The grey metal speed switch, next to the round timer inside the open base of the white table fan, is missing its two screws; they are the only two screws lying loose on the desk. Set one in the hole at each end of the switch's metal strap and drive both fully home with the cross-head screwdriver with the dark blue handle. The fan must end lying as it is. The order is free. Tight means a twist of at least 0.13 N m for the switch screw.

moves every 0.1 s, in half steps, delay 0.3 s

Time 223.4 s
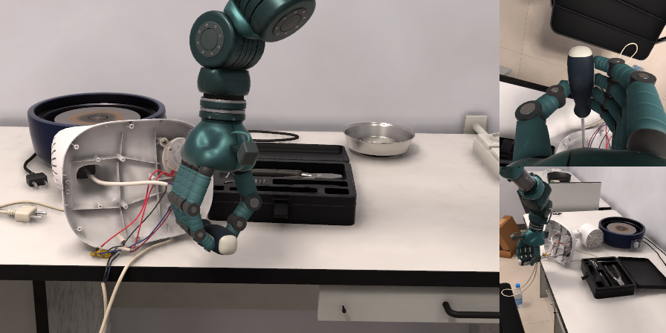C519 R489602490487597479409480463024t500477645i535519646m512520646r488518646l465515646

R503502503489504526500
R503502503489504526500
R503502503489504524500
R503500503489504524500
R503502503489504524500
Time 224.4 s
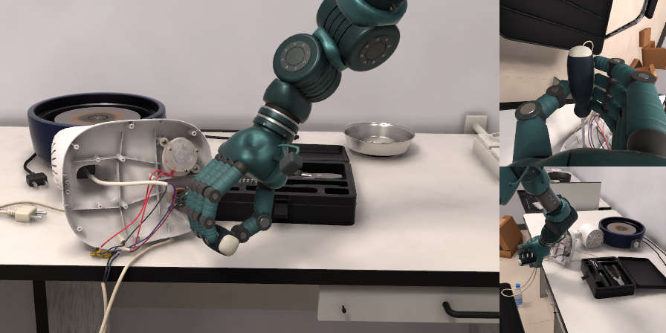C519 R490602490448577464425438477024t500476645i535519646m512520646r488518646l465515646

R503504503489504524500
R503504503489504524500
R503504503489504524500
R503504503489504524500
R501504502489502524500
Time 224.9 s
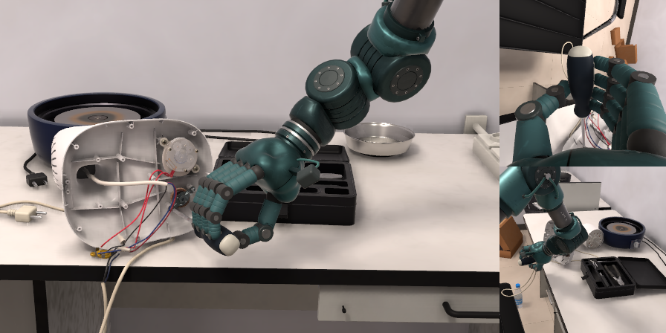C519 R490602490432561459439422486024t500476645i535519646m512520646r488518646l465515646

R501504502489504524500
R501506502489504524500
R503504503489504526500
R501504502489504526500
R501506502489504524500
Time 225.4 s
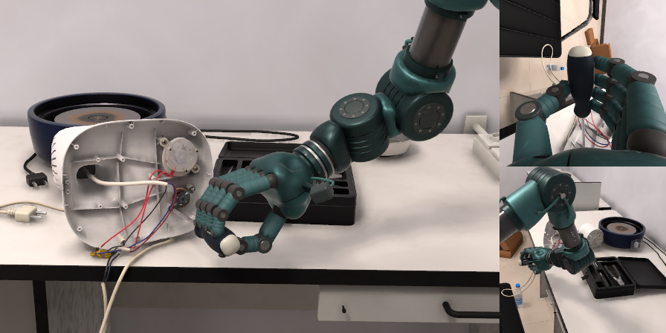C519 R491603490421543457454411495024t500476645i535519646m512520646r488518646l465515646

R501504502492504523500
R501504502494502515500
R499502502
hold
hold
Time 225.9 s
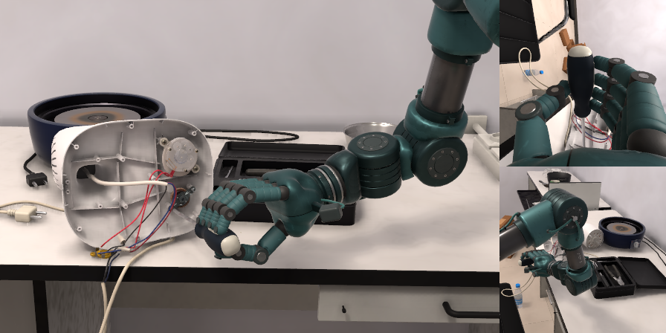C519 R491603491413522457473404505024t500476645i535519646m512520646r488518646l465515646

R501502498
R501500496
R501500496
R501500496502500499500
R501498498506498487500
R498496499511496476500
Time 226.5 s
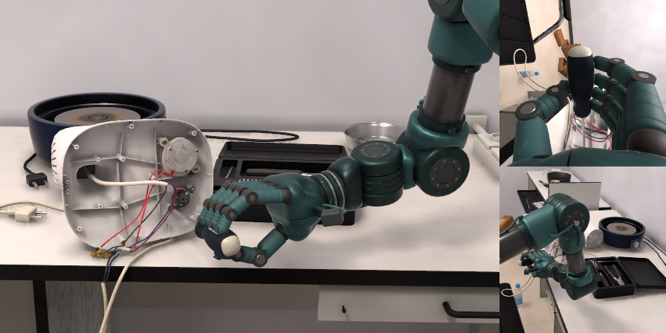C519 R491603490412521457475403505024t500476645i535519646m512520646r488518646l465515646

R496494499515494469500
R496494499515494467500
R498494499515494467500
R498496499515494467500
R496494499515494467500
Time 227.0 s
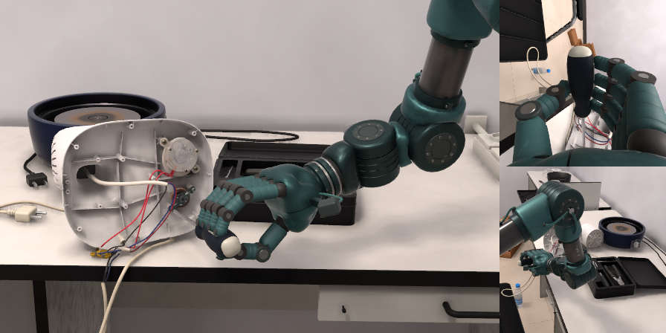C519 R491603490420542457456411495024t500476645i535519646m512520646r488518646l465515646

R496494499515496469500
R496494499515496469500
R496496499515494467500
R494496498517494467500
R494496498517494467500
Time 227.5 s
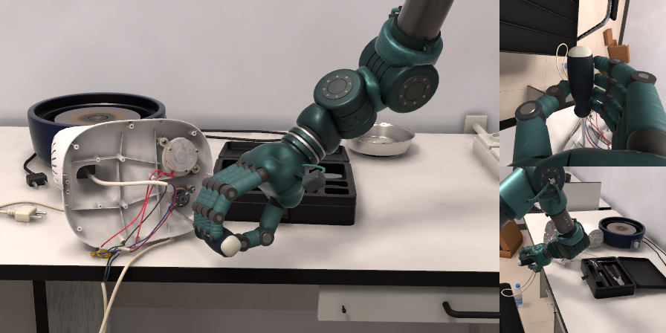C519 R491602490436566460435426483024t500476645i535519646m512520646r488518646l465515646

R494496498515494467500
R494496498515494467500
R495498496515496467500
R494498498515496467500
R494498498515494467500
